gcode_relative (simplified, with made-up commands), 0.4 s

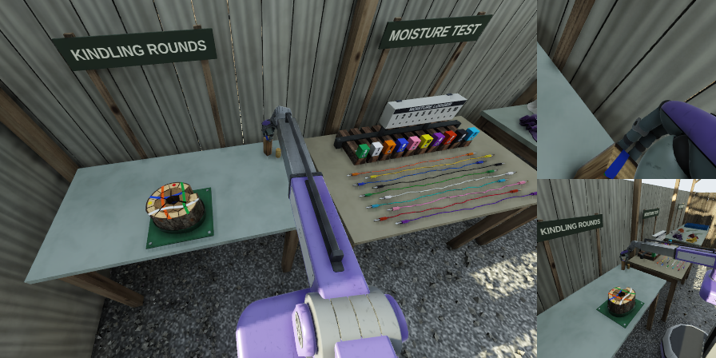R 941 -35 122, 1 0 -100, 96 29 0, 30, tips 15 23 121, 23 69 123, 5 67 122, -8 28 68, -16 30 59. Base. Head -12 50. Camera 32 155 874, 63 -13 -77, -21 -98 0

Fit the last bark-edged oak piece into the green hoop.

G91 G1 X0.0 Y-0.5 Z19.3 A0.0 B0.1 C-2.5 S14.8
M100 (ring) 0.2 0.5 -2.4
M100 (little) -1.0 1.6 -2.3
